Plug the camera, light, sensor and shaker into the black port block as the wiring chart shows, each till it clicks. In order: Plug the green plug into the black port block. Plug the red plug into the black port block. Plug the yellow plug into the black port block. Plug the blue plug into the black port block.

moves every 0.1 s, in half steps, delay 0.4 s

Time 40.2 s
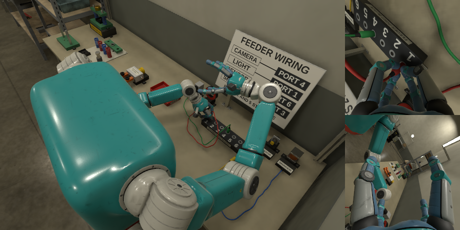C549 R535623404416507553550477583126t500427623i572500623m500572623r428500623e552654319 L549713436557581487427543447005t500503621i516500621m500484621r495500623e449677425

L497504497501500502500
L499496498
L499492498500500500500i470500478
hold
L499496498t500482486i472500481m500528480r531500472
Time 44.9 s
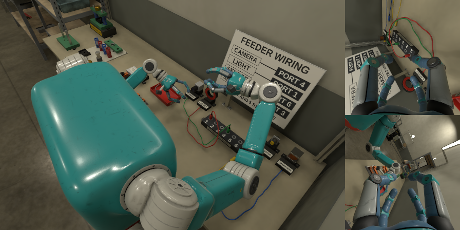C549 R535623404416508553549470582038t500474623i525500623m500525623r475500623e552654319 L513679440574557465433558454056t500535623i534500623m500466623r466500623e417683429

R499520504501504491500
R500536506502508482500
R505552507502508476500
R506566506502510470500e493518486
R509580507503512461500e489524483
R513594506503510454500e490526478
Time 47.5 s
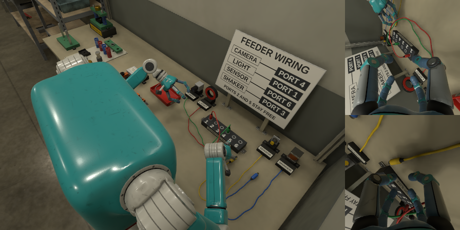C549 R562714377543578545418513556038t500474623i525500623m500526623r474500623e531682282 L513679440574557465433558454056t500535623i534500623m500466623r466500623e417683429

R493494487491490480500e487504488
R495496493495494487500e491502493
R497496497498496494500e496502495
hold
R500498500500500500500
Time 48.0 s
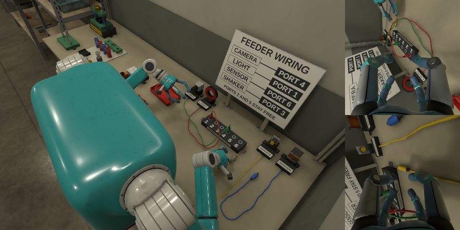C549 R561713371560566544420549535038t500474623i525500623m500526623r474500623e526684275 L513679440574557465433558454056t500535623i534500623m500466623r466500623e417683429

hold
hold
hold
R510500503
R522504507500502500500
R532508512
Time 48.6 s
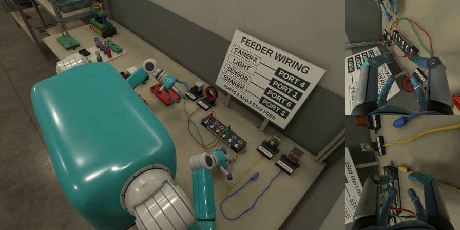C549 R561713370563564545422554531038t500474623i525500623m500526623r474500623e525684274 L513679440574557465433558454056t500535623i534500623m500466623r466500623e417683429

R535512515
R533518516500502500500
R528524513
R521524512
R513522508
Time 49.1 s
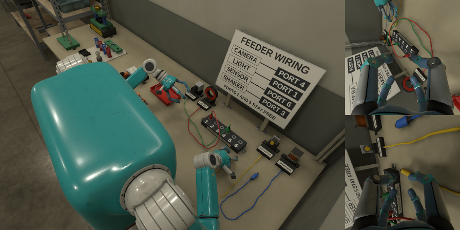C549 R566714372563564544423554532038t500474623i525500623m500526623r474500623e527683276 L513679440574557465433558454056t500535623i534500623m500466623r466500623e417683429

R508514506
R503506503
R500504500
hold
Ri502500501
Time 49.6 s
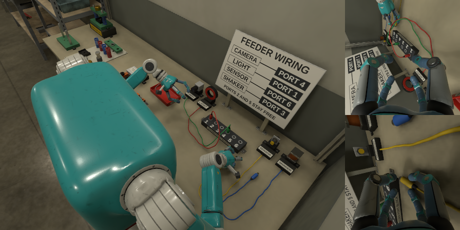C549 R573721375564564544423554533038t500474623i525500623m500526623r474500623e529683280 L513679440574557465433558454056t500535623i534500623m500466623r466500623e417683429

Ri503500501m500502501
Rt500503501i498500501m500497501r504500500
Rt500504501i496500501m500496501r505500500
R497504499t500504500m500495500r505500500
R496504499t500506500i495500500m500495500r505500500
R496504499t500506500i495500500m500495500r505500500
R496504499t500505500i501500500m500501500r505500500
Rt500506500m500501500r506500500
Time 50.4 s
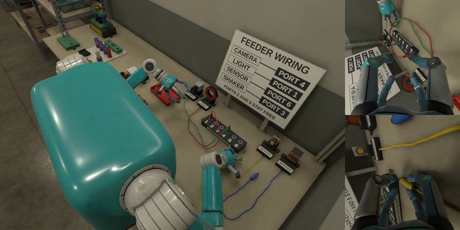C549 R573722375564564544423554533030t500477624i521500623m500521623r478500623e529683281 L513679440574557465433558454056t500535623i534500623m500466623r466500623e417683429

R497504497t500506500r506500500
Rt500505500r506500500
Rt500506499r506500499
Rt500506499r506500499
Rt500505500r506500500
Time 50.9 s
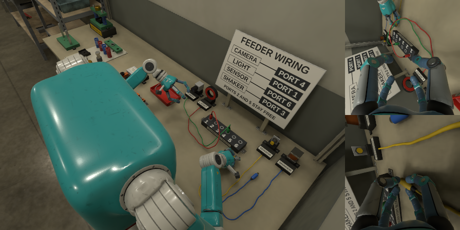C549 R572722376564564544423555533020t500485623i518500623m500518623r485500624e529683281 L513679440574557465433558454056t500535623i534500623m500466623r466500623e417683429

Rt500504500r505500500
Rt500504500r506500500
R497502497t500505497i494500498m500493497r508500495
R497494497t500513491i482500491m500481490r519500486
R497482499t500520485i472500483m500471482r529500476
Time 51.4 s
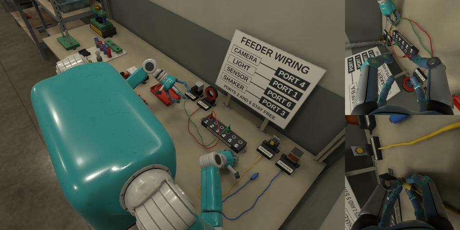C549 R572722376564563544423555533012t500493624i518500623m500518623r492500624e529683281 L513679440574557465433558454056t500535623i534500623m500466623r466500623e417683429

R503458501t500518487i474500484m500473484r526500479
R506440504t500513491i480500489m500479489r521500485
R513428512
R519424519m500479488
R520438520
R517456517
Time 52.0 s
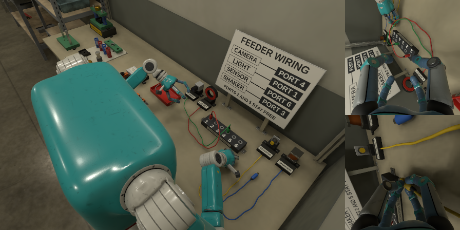C549 R572718376563564544423554533007t500496622i516500622m500516622r494500623e530682281 L513679440574557465433558454056t500535623i534500623m500466623r466500623e417683429

R508476510
R503490503
R500496500
hold
hold
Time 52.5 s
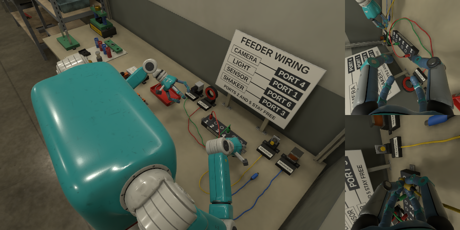C549 R577702380563564543423554533008t500496622i516500622m500517622r494500623e537679286 L513679440574557465433558454056t500535623i534500623m500466623r466500623e417683429

R498498501500502500500
R500500500497506503500
R501502502494510508500e507494519
R501504504494516513500e515488529
R502506506491522516500e521482539
R502508506489532523500e523474553
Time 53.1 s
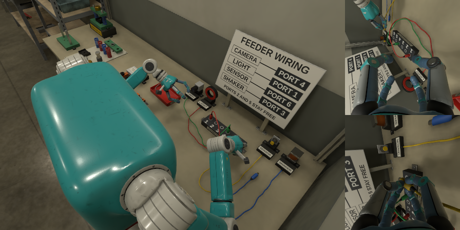C549 R577701381564564543423554533008t500496622i516500622m500517622r494500623e537678287 L513679440574557465433558454056t500535623i534500623m500466623r466500623e417683429

R503506508489540529500t500514490i479500487m500478486r522500483e527466565
R503504508489546536500e528460571
R503504508491552541500t500516488i476500485m500475484r525500480e525456570
R503502508495556544500t500514491i479500488m500478487r522500484e524452566
R500500506500562549500t500516489i477500486m500475485r525500481e522452556
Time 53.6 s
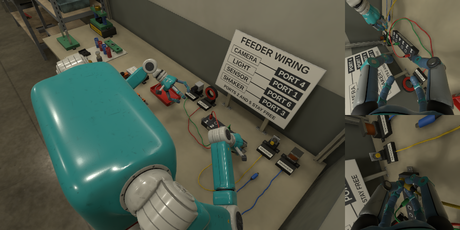C549 R578703381560577523424545547008t500496622i516500622m500517622r494500623e543672300 L513679440574557465433558454056t500535623i534500623m500466623r466500623e417683429

R500498506509570554500t500517487i474500483m500473482r527500478e523454545
R501496508518580557500t500518486i473500481m500472480r528500476e522462526
R501494510530588559500m500472481e522478501
R501492510539590556500t500513492i480500489m500479488r521500485e517502471
R503492509546586545500t500514490i478500487m500477486r523500482e508526444
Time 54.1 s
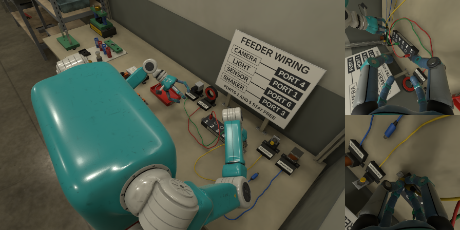C549 R578705383532595497442522578007t500496622i516500622m500516622r494500622e548662314 L513679440574557465433558454056t500535623i534500623m500466623r466500623e417683429

R503490509549580536500t500516489i476500485m500474484r526500480e495542427
R503488509550574527500t500518487i473500482m500472481r528500477e481550424
R505486509547568517500e470552428
R506484506541560509500e465548438
R505484507537550504500r528500476e465540449
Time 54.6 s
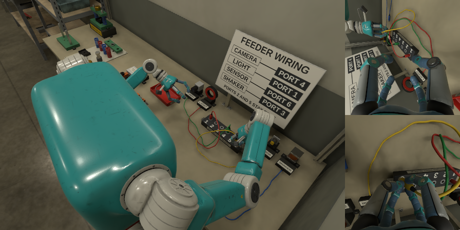C549 R578705386485596522517481597007t500496621i516500622m500516622r494500622e553659311 L513679440574557465433558454056t500535623i534500623m500466623r466500623e417683429

R505484507530540502500e469530462
R504486505525532499500e473522473
R504488505518526498500t500516489i476501485m499475484r525500480e479516482
R503488503512518498500t500514491i479501488m499477487r523500483e486512490
R501492502508510497500t500512492i481501489m499480489r521500485e492508494
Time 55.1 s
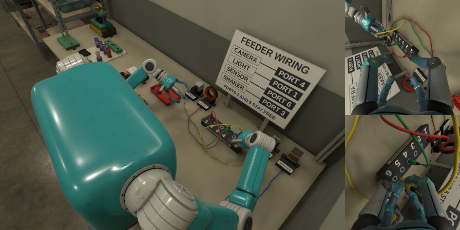C549 R580701390501574568572452551006t500496621i516500622m500516622r494500622e544673292 L513679440574557465433558454056t500535623i534500623m500466623r466500623e417683429

R500496500i481501489
Ri481501489m499479488
Ri481501489m499479488
Ri481501489m499479488
Ri481501489m499479488
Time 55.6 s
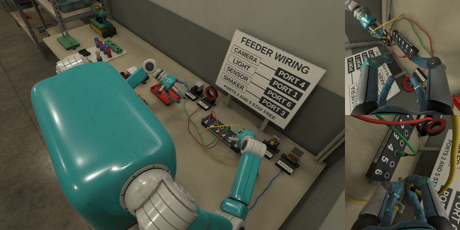C549 R581698392515564575578446531007t500496622i516500622m500516622r494500622e540676289 L513679440574557465433558454056t500535623i534500623m500466623r466500623e417683429

R503502501496500501500i481501489m499479488
R506506504489500504500i481501489m499479488
R506514506481500505500i481501489m499479488
R509518507474500505500i481501489m499479488
R508520506474500505500i481501489m499479488
R506518504476500504500t500513491i480501488m499479487
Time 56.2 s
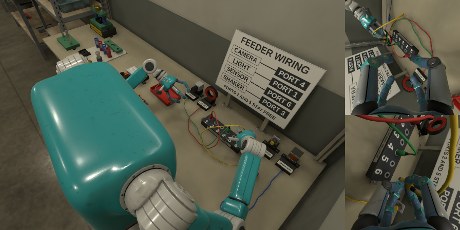C549 R582699392515566574579447532007t500496622i516500622m500516622r494500622e541676289 L513679440574557465433558454056t500535623i534500623m500466623r466500623e417683429

R501518502484500504500i481501489m499479488
R500516500i481501489m499479488
R499508498t500512492i481501489m499479488
Ri481501489m499479488
Ri481501489m499479488
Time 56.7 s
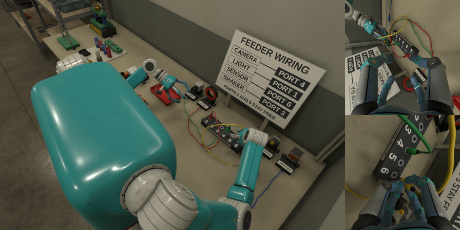C549 R584706393511582557581459542007t500496621i516500622m500516622r494500622e546670298 L513679440574557465433558454056t500535623i534500623m500466623r466500623e417683429

R500498500i481501489m499479488
Ri481501489m499479488
Ri481501489m499479488
Ri481501489m499479488
Ri481501489m499479488
Rt500513491i480501488m499478487r522500484
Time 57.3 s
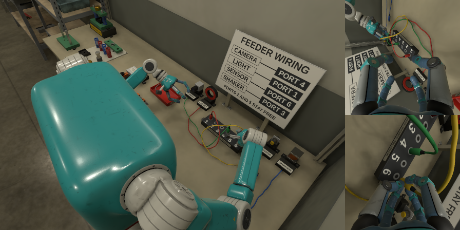C549 R584707393511582557581459542007t500496622i516500622m500516622r494500622e546670299 L513679440574557465433558454056t500535623i534500623m500466623r466500623e417683429

R498502501498500501500t500515489i477501486m499476485r524500481
R498508501495500504500i477501486m499475485
R501510502495500504500i477501486m499475485
R500510500496500501500i477501486m499475485
R500508500i477501486m499475485
R498506501i477501486m499475485
R497506499i477501486m499475485
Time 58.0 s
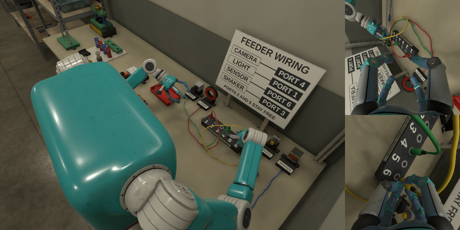C549 R584708393510583555582461543007t500496621i516500622m500516622r494500622e546670300 L513679440574557465433558454056t500535623i534500623m500466623r466500623e417683429

R497508499i477501486m499475485
R499510498i477501486m499475485r525500481
R497514497499500503500t500515489i476501485m499474484r525500480
R497512497t500517487i473501482m499471481r528500477
Rt500519485i470501479m499468478r531500473
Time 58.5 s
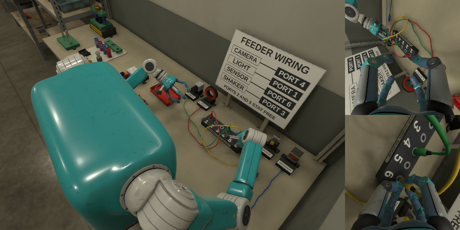C549 R584711393510584554582462544007t500497621i516500622m500516622r494500622e546670301 L513679440574557465433558454056t500535623i534500623m500466623r466500623e417683429

R499508498t500520484i469501477m499467475r533500470
Ri469501477m499467475
Ri469501477m499467475
R497512499i469501477m499467476
R497516499496500501500i469501477m499467476
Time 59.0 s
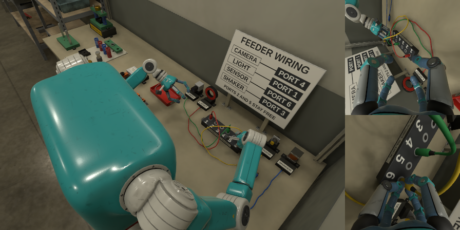C549 R584713393509584554582463544006t500497620i515500622m500516622r494500622e546670301 L513679439574557465433558454056t500535623i534500623m500466623r466500623e417683429

R497522497i469501477m499467475
R497526497i469501477m499467475
R497530497495500504500i470501478m499467476
R497528497i470501478m499467476
R497528497i469500477
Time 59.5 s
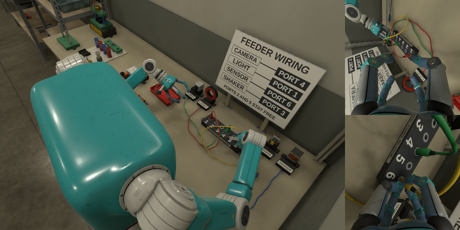C549 R584713393509584554582463544006t500497620i515500621m500516622r494500622e546670301 L513679439574557465433558454056t500535623i534500623m500466623r466500623e417683429

hold
R497520497496500501500
R497508499498500501500
R497500499498500501500
R497492499500500500500
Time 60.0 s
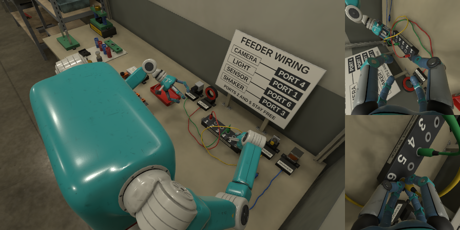C549 R584714393509584554582463544005t500498620i515500621m500516622r494500622e545670301 L512679439574557465433558454056t500535623i534500623m500466623r466500623e417683429

hold
R499496498t500518486i472500480m500470478r530500474
R499498498t500516489i475500484m500472482r527500478
Rt500513491i478500486m500475485r525500481
hold
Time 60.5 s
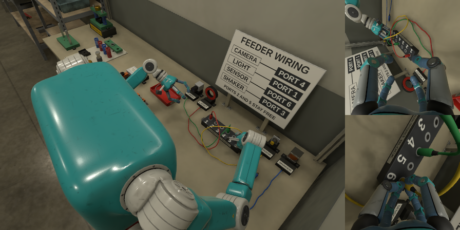C549 R584714393509584554582463544006t500498620i515500621m500516622r494500622e545670301 L513679440574557465433558454056t500535623i534500623m500466623r466500623e417683429

hold
Rt500509494i484500492m500483491r517500489
Rt500502499i496500499m500496499r504500498
Rt500499500i501500500m500501500r499500500
R498498501t500498500i502500500m500502500r498500500
Rt500497499i503500499m500503499r498500499
Rt500493500i505500500m500505500r495500499
Rt500484501i515500500m500514500r484500499
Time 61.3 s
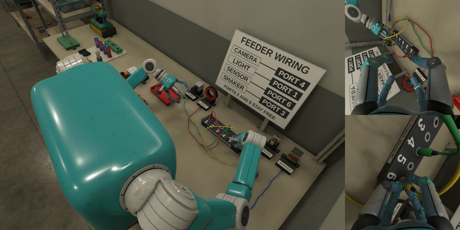C549 R584714393509584554582463544008t500496621i517500622m500518623r492500623e545670301 L513679440574557465433558454056t500535623i534500623m500466623r466500623e417683429

Rt500483502i515500501m500514500r485500500
Ri508500500m500507500
Rt500494501i500500501m500499500
Rt500495501i495500501m500495501r496500501
R499498496t500498500i499500500m500499500r499500500
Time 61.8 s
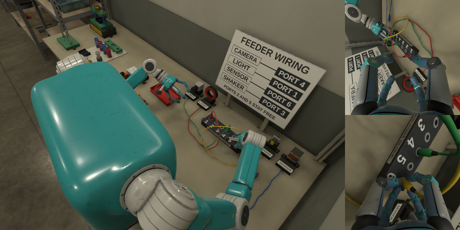C549 R584714393509584554582463544029t500484622i526500622m500527623r483500622e545670301 L513679440574557465433558454056t500535623i534500623m500466623r466500623e417683429

R498494494t500502499i494500498m500494498r506500498
R499490492t500504499i494500498m500494498r507500498
R499480492t500497501i501500501m500501501r497500501
R495470485t500496501i500500501m500500501
R491458476502500499500r494500502
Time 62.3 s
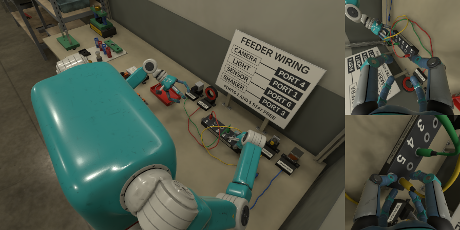C549 R584713393509584554582463544038t500476622i528500623m500528623r477500622e545670300 L513679440574557465433558454056t500535623i534500623m500466623r466500623e417683429

R488442462512500498500
R482428451520500497500
R475422443524500496500
R472424446524500496500
R476438456519500495500
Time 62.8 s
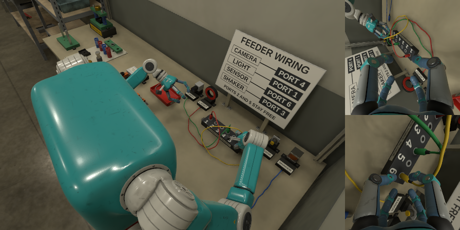C549 R583706389510583555582462543038t500474623i526500623m500526623r475500623e546671296 L513679440574557464433558454056t500535623i534500623m500466623r466500623e417683429

R483456470512500498500
R491478486506500500500
R497492497
hold
hold
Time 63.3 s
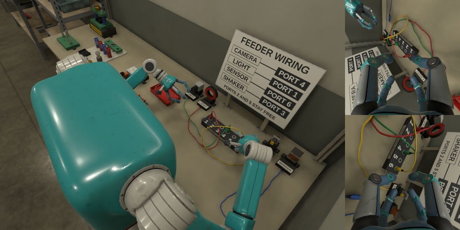C549 R577688376513570570580451534038t500474623i526500623m500526623r475500623e542675278 L513679439574557464433558454056t500535623i534500623m500466623r466500623e417683429

hold
hold
R500498500
hold
R500498500
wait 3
R500498500499498498500
R499500498498496494500
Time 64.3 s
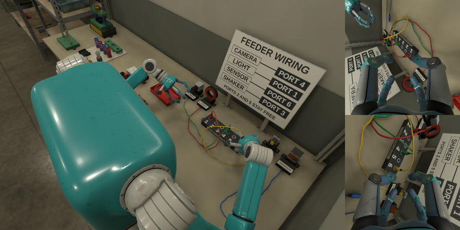C549 R577686375513569572580450533038t500474623i526500623m500526623r475500623e541676276 L513679440574557465433558454056t500535623i534500623m500466623r466500623e417683429

R502504495499494490500
R504510492496490482500e492504494
R505514490493486475500e488508496
R506518487491484469500e487508492
R507520485487480464500e486508490
R508522482485476459500e483508489
R510526480483472453500e483510487
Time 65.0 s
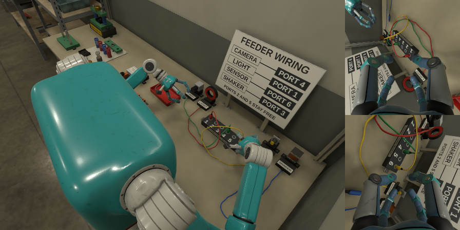C549 R578688374515569571572443540038t500474623i526500623m500526623r475500623e540676275 L513679440574557465433558454056t500535623i534500623m500466623r466500623e417683429

R509528478478468451500e480510486
R508528474475464447500e478510485
R508528474472462444500e477510483
R507528472469462443500e475510483
R506528470466460442500e474510482
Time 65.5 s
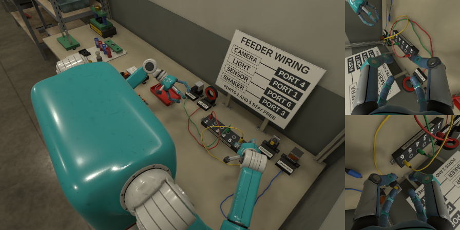C549 R580694370525570567540430559038t500474623i526500623m500526623r475500623e537678272 L513679440574557465433558454056t500535623i534500623m500466623r466500623e417683429

R504526471465458443500e474510482
R502526470463458445500e472508482
R502524470460458447500e473508484
R501520472458458447500e474506486
R499518473459460451500e476506485
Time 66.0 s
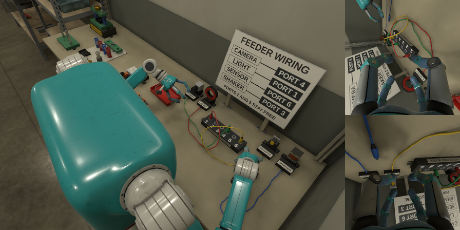C549 R583703362539570559479444580038t500474623i526500623m500526623r475500623e530680268 L513679440574557465433558454056t500535623i534500623m500466623r466500623e417683429

R498516475460462455500e476506485
R498514475464466458500e478506487
R496512478466468463500e478504487
R496510482467472467500e481502490
R496508484471476472500e484502491
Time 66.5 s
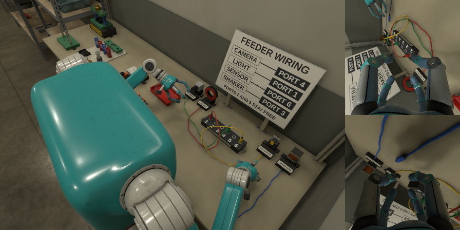C549 R584709354552568551431498572038t500474623i526500623m500526623r475500623e523682263 L513679440574557465433558454056t500535623i534500623m500466623r466500623e417683429

R495506487477480478500e487502492
R496504489481484483500e489502493
R497502492487488488500e492502496
R499500496493494492500e496500499
hold
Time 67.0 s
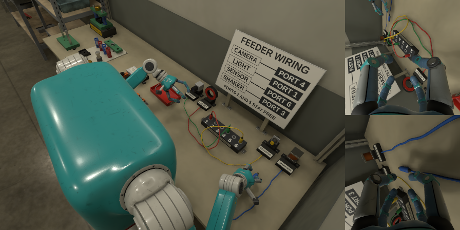C549 R583713349560565546420542543038t500474623i526500623m500526623r475500623e518683260 L513679440574557465433558454056t500535623i534500623m500466623r466500623e417683429

hold
hold
R508500506
R517504513
R524510519500502500500
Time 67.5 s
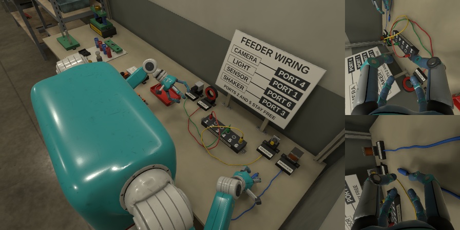C549 R583714347562564545422555530038t500474623i526500623m500526623r475500623e517683259 L513679440574557465433558454056t500535623i534500623m500466623r466500623e417683429

R526514520
R526518520500502500500
R526520518500504500500
R521518516
R515516512
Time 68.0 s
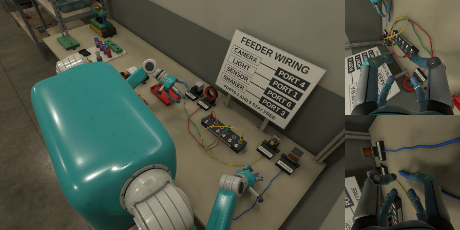C549 R587716350563564545422554531038t500474623i526500623m500526623r475500623e519684262 L513679440574557465433558454056t500535623i534500623m500466623r466500623e417683429

R508512506
R504508501
R502506499i502500501m500502501
hold
Ri504500502m500503502
